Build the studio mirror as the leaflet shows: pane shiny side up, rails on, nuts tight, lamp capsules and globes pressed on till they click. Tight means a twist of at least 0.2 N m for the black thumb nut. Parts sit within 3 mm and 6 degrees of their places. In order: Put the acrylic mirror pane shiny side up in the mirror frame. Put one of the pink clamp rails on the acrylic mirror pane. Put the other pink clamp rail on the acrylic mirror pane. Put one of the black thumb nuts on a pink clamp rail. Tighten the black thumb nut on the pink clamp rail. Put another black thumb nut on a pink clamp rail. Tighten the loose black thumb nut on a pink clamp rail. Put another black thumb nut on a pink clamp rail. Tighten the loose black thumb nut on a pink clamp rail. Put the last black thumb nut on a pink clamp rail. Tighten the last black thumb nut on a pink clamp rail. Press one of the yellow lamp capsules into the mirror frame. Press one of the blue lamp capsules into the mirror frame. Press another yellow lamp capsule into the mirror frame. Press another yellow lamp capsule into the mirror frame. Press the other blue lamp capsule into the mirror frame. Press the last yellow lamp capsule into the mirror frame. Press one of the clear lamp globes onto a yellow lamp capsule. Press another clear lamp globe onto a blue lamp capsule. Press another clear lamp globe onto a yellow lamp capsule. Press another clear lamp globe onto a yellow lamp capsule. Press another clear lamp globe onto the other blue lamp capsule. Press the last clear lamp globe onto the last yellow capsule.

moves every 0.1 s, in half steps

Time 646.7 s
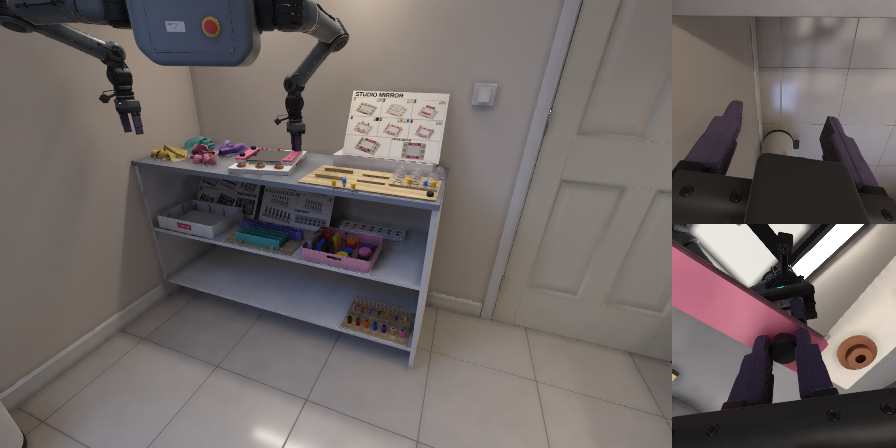C526 R450589643500600500441500581024e495469612 L284562597500600500586500448076e252461540

R500500500500544500500
R500500500500584500500
R500500500500600500500
R500500500500602500500
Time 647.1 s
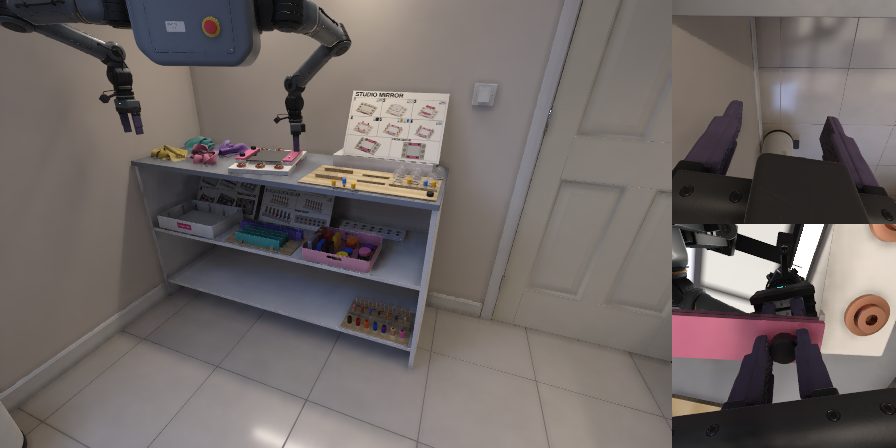C526 R450589643500600500499500600024e497473610 L284562597500600500586500448076e252461540

R500500500500604500500
R500500500500604500500
R500500500501604498500
R500500500501604498500
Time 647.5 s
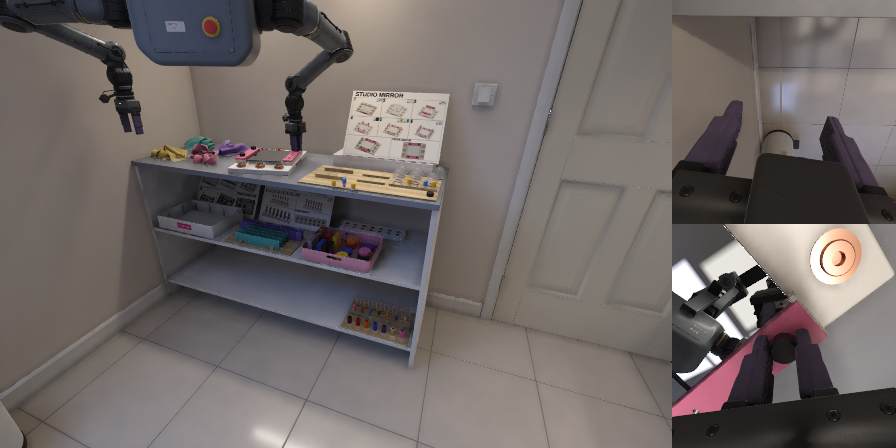C526 R450589643500600500570500571024e500479607 L284562597500600500586500448076e252461540

R500500500501604498500e507518490
R500500500500604500500
R500500500501604498500
R500500500501604498500
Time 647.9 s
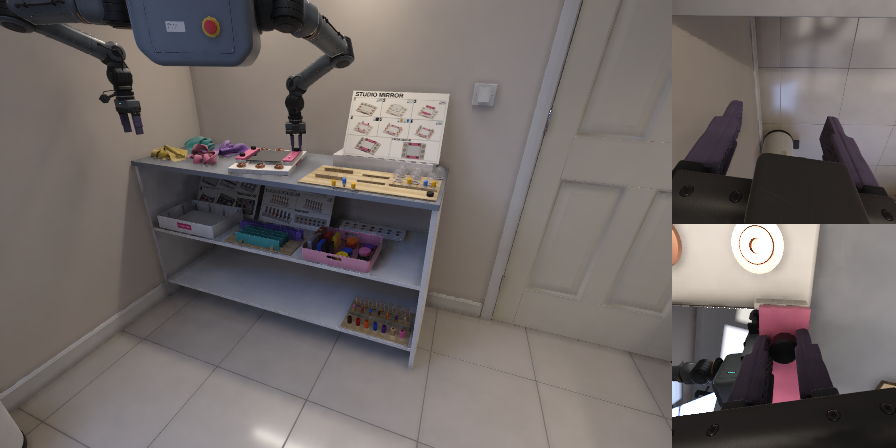C526 R450589643500600500600500500024e501484605 L284562597500600500586500448076e252461540

R498500499500604500500
R498500499500602500500
R498500499500602500500
R498500499500604500500e500514493
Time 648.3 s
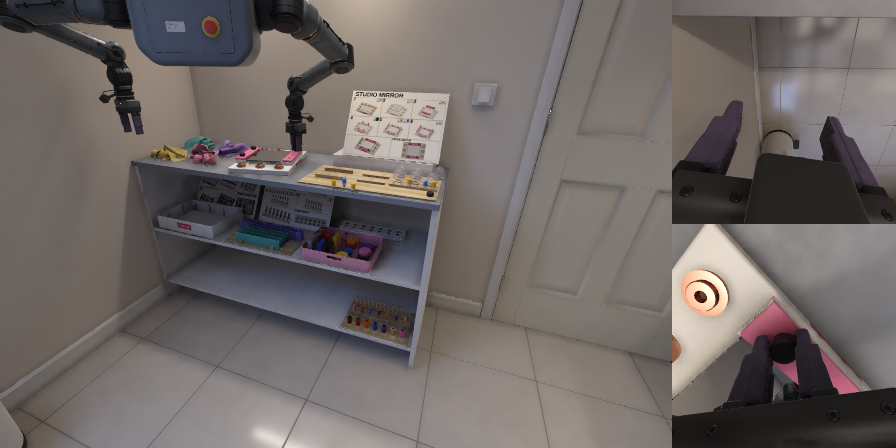C526 R450589643500600500570500429024e502489602 L285562597500600500586500448076e252461540

R498500499500604500500
R498500499500604500500
R498500499500606500500
R500500500500608500500
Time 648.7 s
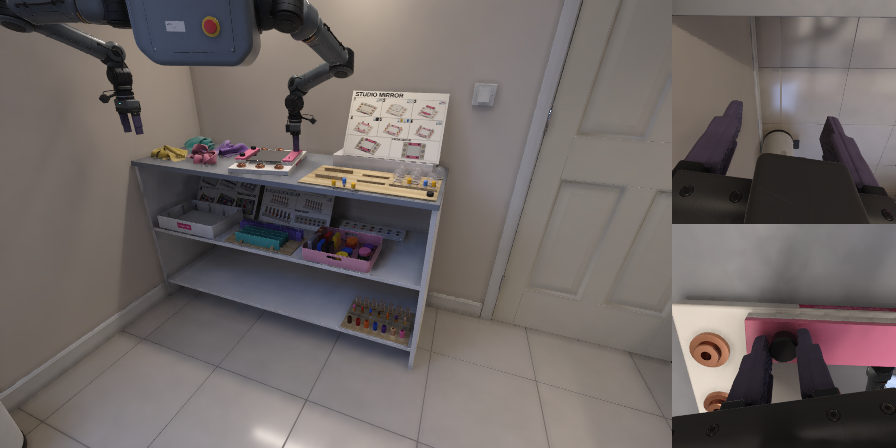C526 R450589643500600500499500400026e502493600 L284562597500600500586500448076e252461540

R500500500500606500500
R500500500500604500500e502506497
R500500500500606500500e500498503
R500500500500606500500e501502498
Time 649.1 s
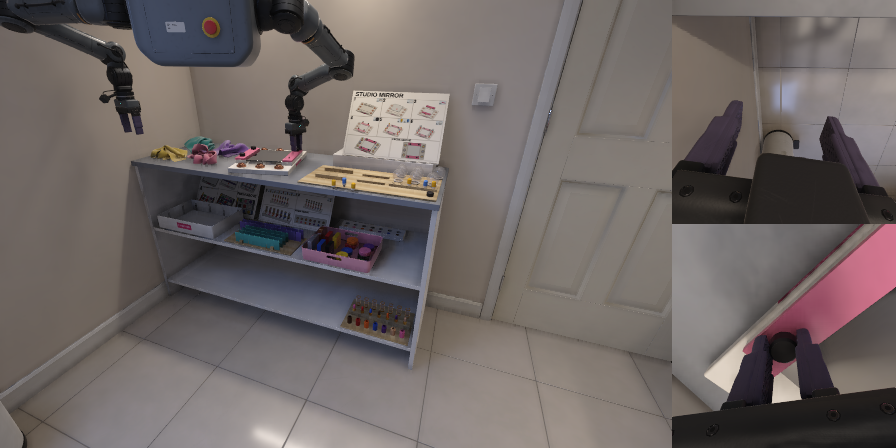C526 R450589643500600500428500430025e502495599 L284562597500600500586500448076e252462540

R500500500500606500500e500498500
R498500499500598500500
R498500499500562500500
R498500499500522500500
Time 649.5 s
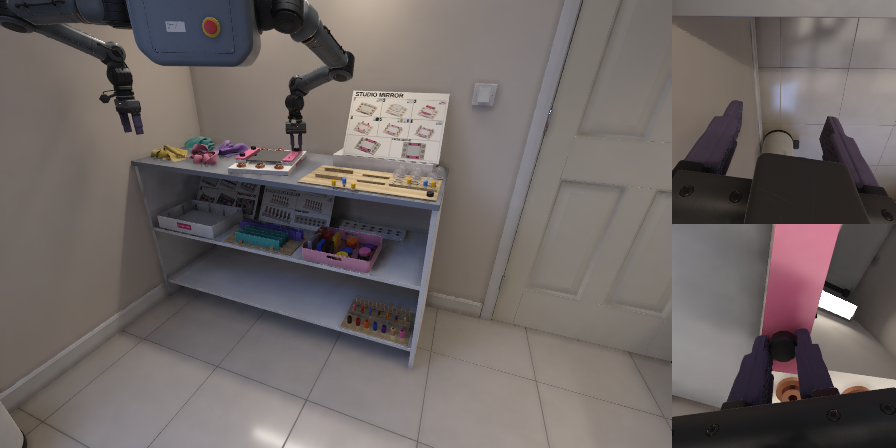C526 R450589643500600500402500479025e502496598 L285562598500600500586500448076e252461540

hold
hold
R500500497500502500513
hold
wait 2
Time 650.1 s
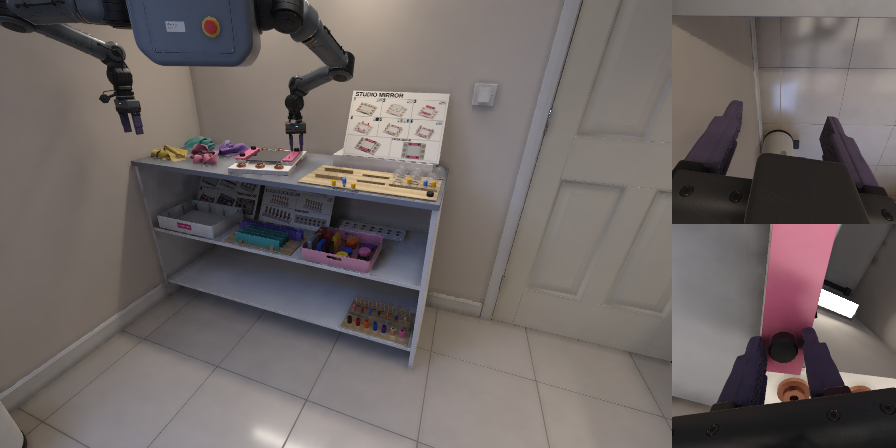C526 R450589643500600500402500480038e502496598 L284562597500600500586500448076e252461540

hold
hold
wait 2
R501480498e504482508
R506460495e515470506
